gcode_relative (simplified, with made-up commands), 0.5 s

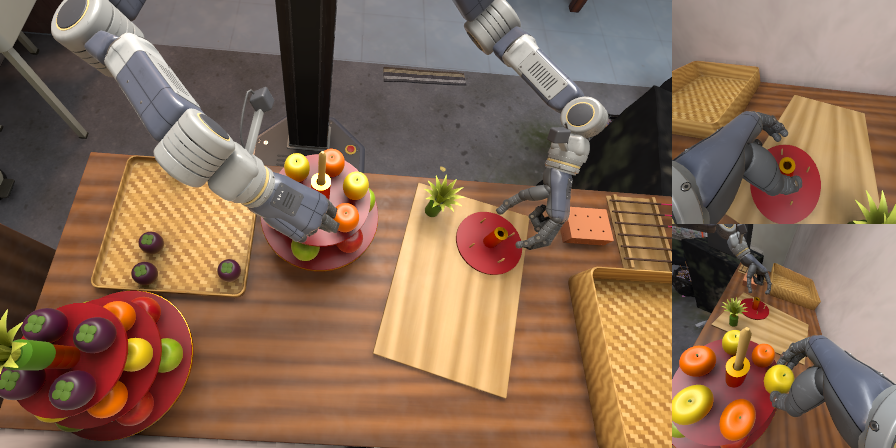R 576 66 238, -19 7 -98, 34 94 0, 37, tips 14 20 124, 24 72 126, 6 72 125, -10 43 56, -22 41 51. L 516 484 116, 27 -56 -79, -90 -43 0, 65, tips 15 -7 125, 24 -87 125, 7 -86 126, -10 -40 66, -22 -39 60. Base. Camera 820 94 809, -37 3 -93, -6 100 6

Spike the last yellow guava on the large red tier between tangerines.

T1 G91 G1 X-1.3 Y-0.3 Z-5.9 A0.2 B0.4 C0.3 S22.5
T2 G91 G1 X0.0 Y0.0 Z0.0 A0.0 B0.0 C0.0 S65.0
